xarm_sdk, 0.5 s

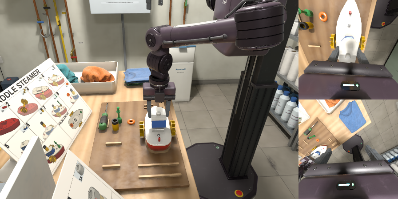R 395 -150 437, 0 0 -100, -53 -85 0, 110. L 418 280 128, 0 0 -100, -100 3 0, 54. Base. Camera 498 950 615, -6 -84 -53, -100 7 0
right.set_servo_cartesian([395.5, -150.1, 437.3, 179.9, 0.1, -31.9])
right.set_gripper_position(850)
left.set_servo_cartesian([418.1, 280.4, 128.1, 180.0, 0.1, -91.9])
left.set_gripper_position(416)
base.move(0.0, 0.0, 0.0)

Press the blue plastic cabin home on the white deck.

right.set_servo_cartesian([396.2, -150.9, 436.8, 179.9, 0.1, -31.9])
left.set_servo_cartesian([418.4, 280.0, 122.2, 180.0, -0.1, -91.3])
left.set_gripper_position(340)
